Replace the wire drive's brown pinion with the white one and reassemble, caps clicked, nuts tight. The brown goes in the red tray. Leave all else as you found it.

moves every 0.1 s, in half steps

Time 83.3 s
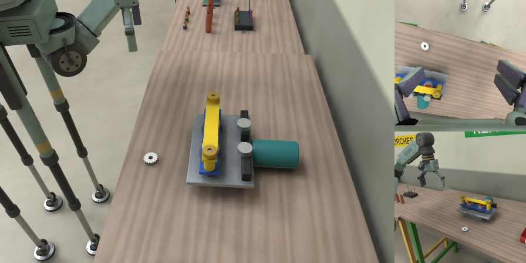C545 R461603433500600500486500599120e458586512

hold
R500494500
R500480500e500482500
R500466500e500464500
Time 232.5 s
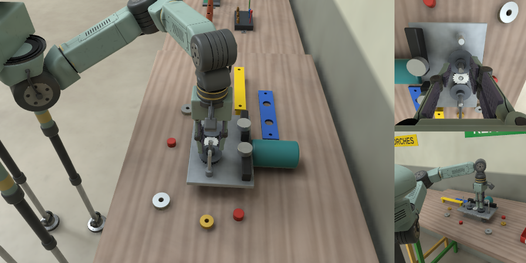C545 R508641381500600500400500508035e469599460

R522444526
R539448547
R555466566
R566482577
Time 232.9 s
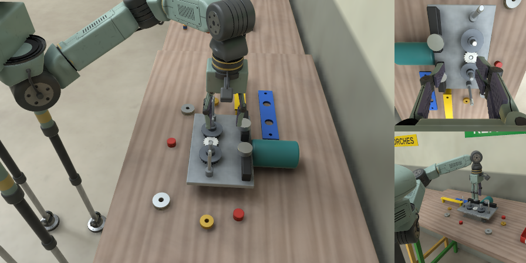C545 R517632392500600500400500508057e466596462

R570498583
R571508584
R570518581
R570526583
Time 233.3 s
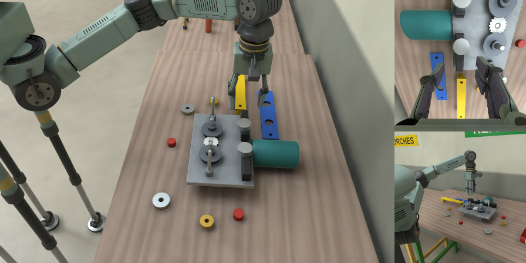C545 R533634410499600499400499508057e466599465

R565532579
R566540577
R563552572
R556560564
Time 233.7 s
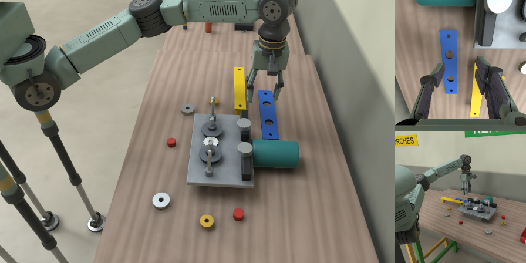C545 R547644427499600499400499508057e468604465

R547564554
R536562539
R524560525
R514552514
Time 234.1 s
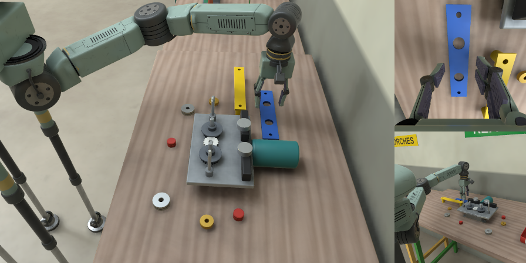C545 R553657435500600500400500508057e470611465

R506538507
R502526501
hold
R500502500
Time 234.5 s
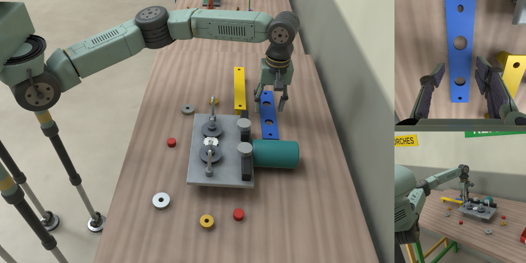C545 R554662435500600500400500508057e470614466

hold
hold
R500508500
R500516500
R500520500
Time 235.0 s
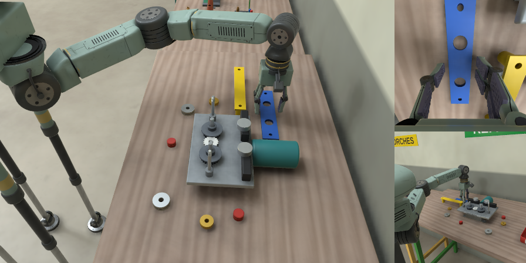C545 R554663436500600500400500508057e470615467

R500520500
R500514500
R500506500500500500485
hold
